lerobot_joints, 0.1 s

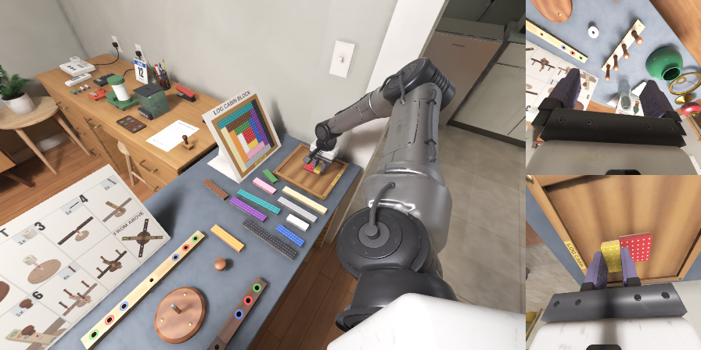R joints 54 112 -112 83 120 -40 69, 76 -768 61, 0 1 -100, 91 -42 0, 24. L joints 97 24 -85 103 98 -96 80, 479 42 334, 0 0 -100, 0 100 0, 94. Torso joints 402. Base. Head -79 47. Camera 175 -78 711, 13 -67 -73, -98 -19 0
{"right_j1.pos": 53.9, "right_j2.pos": 111.5, "right_j3.pos": -111.7, "right_j4.pos": 82.8, "right_j5.pos": 120.2, "right_j6.pos": -39.5, "right_j7.pos": 68.8, "right_grip.pos": 26, "left_j1.pos": 97.1, "left_j2.pos": 23.5, "left_j3.pos": -84.8, "left_j4.pos": 102.7, "left_j5.pos": 98.2, "left_j6.pos": -96.3, "left_j7.pos": 80.0, "left_grip.pos": 100, "t1.pos": 402.3, "forward.pos": 0.0, "left.pos": 0.0, "turn_left.pos": 0.0, "pan.pos": -78.9, "tilt.pos": 47.1}

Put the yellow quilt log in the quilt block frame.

{"right_j1.pos": 54.3, "right_j2.pos": 111.3, "right_j3.pos": -112.9, "right_j4.pos": 82.0, "right_j5.pos": 120.9, "right_j6.pos": -38.7, "right_j7.pos": 68.2, "right_grip.pos": 0, "left_j1.pos": 97.1, "left_j2.pos": 23.5, "left_j3.pos": -84.8, "left_j4.pos": 102.7, "left_j5.pos": 98.2, "left_j6.pos": -96.3, "left_j7.pos": 80.0, "left_grip.pos": 100, "t1.pos": 402.3, "forward.pos": -0.1, "left.pos": -0.2, "turn_left.pos": 0.0, "pan.pos": -78.8, "tilt.pos": 47.1}
